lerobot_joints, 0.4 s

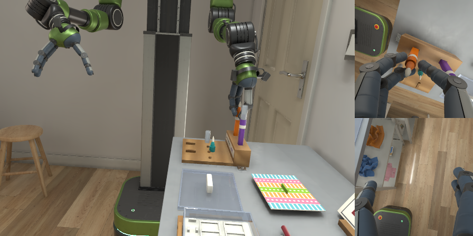R joints 23 6 91 52 -95 50, 582 -285 223, 54 13 -83, 19 -98 -3, 126, tips 0 -75 146, 12 74 147, -12 74 147. L joints 1 12 74 -10 -53 -164, 586 244 124, -10 -1 -100, 96 24 -10, 10, tips 0 16 144, 12 -20 148, -12 -3 142. Torso joints 830. Base. Camera 1399 35 330, -96 3 -28, 1 100 6
{"right_j1.pos": 22.5, "right_j2.pos": 6.3, "right_j3.pos": 90.7, "right_j4.pos": 52.1, "right_j5.pos": -94.8, "right_j6.pos": 49.8, "right_grip.pos": 100, "right_thumb_x.pos": 0.0, "right_thumb_y.pos": -74.8, "right_thumb_z.pos": 145.6, "right_index_x.pos": 11.5, "right_index_y.pos": 73.6, "right_index_z.pos": 146.7, "right_middle_x.pos": -11.5, "right_middle_y.pos": 73.6, "right_middle_z.pos": 146.7, "left_j1.pos": 1.2, "left_j2.pos": 12.4, "left_j3.pos": 74.0, "left_j4.pos": -9.7, "left_j5.pos": -53.0, "left_j6.pos": -163.7, "left_grip.pos": 8, "left_thumb_x.pos": 0.0, "left_thumb_y.pos": 15.7, "left_thumb_z.pos": 144.2, "left_index_x.pos": 11.5, "left_index_y.pos": -19.7, "left_index_z.pos": 147.5, "left_middle_x.pos": -11.5, "left_middle_y.pos": -3.5, "left_middle_z.pos": 142.0, "t1.pos": 829.9, "forward.pos": 0.0, "left.pos": 0.0, "turn_left.pos": 0.0}

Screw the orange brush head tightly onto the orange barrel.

{"right_j1.pos": 22.5, "right_j2.pos": 6.4, "right_j3.pos": 90.7, "right_j4.pos": 52.1, "right_j5.pos": -94.8, "right_j6.pos": 49.8, "right_grip.pos": 100, "right_thumb_x.pos": 0.0, "right_thumb_y.pos": -74.8, "right_thumb_z.pos": 145.6, "right_index_x.pos": 11.5, "right_index_y.pos": 73.6, "right_index_z.pos": 146.8, "right_middle_x.pos": -11.5, "right_middle_y.pos": 73.6, "right_middle_z.pos": 146.8, "left_j1.pos": 1.3, "left_j2.pos": 12.3, "left_j3.pos": 74.0, "left_j4.pos": -9.4, "left_j5.pos": -53.0, "left_j6.pos": -163.7, "left_grip.pos": 22, "left_thumb_x.pos": 0.0, "left_thumb_y.pos": 21.4, "left_thumb_z.pos": 145.1, "left_index_x.pos": 11.5, "left_index_y.pos": -20.7, "left_index_z.pos": 146.5, "left_middle_x.pos": -11.5, "left_middle_y.pos": -23.1, "left_middle_z.pos": 146.8, "t1.pos": 829.8, "forward.pos": -0.1, "left.pos": -0.2, "turn_left.pos": 0.0}
